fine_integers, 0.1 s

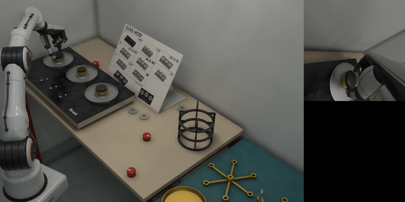R 747 402 110, 6 -23 -97, 94 34 -2, 39, tips 21 25 177, 21 108 178, 9 62 105, -14 58 91, -31 56 82. Base. Camera -591 -940 1187, 69 39 -61, 49 -87 0
74683,40218,10975,16879,24215,-2265,3908,2127,2469,17669,2131,10811,17782,907,6204,10517,-1423,5797,9064,-3058,5581,8173,0,0,0

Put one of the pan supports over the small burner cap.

74667,40136,11881,16879,24215,-2265,3890,2118,2516,17670,2125,10770,17788,907,6209,10535,-1395,5803,9299,-3038,5600,8372,-11,-16,0
